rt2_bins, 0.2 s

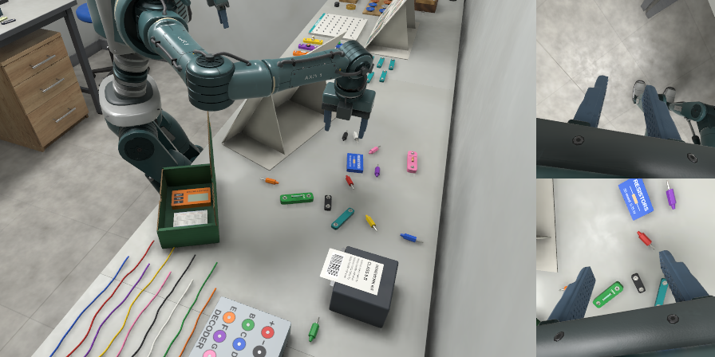R 430 -486 980, 13 17 -98, 76 -66 -1, 74. L 345 343 949, 15 1 -99, 0 -100 -1, 40. Base. Camera -21 -1181 1558, 25 69 -68, 94 -34 0

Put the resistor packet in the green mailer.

0 153 135 93 128 128 146 84 128 128 128 128 128 128 162 128 128 128
